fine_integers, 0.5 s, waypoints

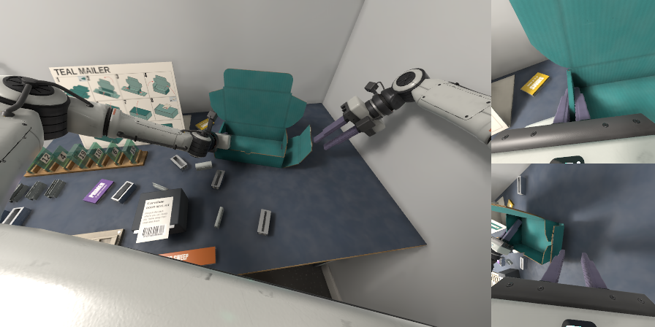R 617 -170 88, -1 52 -85, 2 -85 -52, 42. L 651 222 20, 81 2 -58, 1 -100 -2, 9. Base. Head 12 52. Camera 142 14 510, 60 13 -79, 21 -98 0
61718,-16978,8762,-25907,-356,97,4188,65117,22186,2029,-27717,33,-14256,906,0,0,0,2090,9089

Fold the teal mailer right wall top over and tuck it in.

61614,-10989,6486,-24112,-263,91,4188,64986,22322,1236,-27286,293,-14562,0,1,3,-2,2073,9074
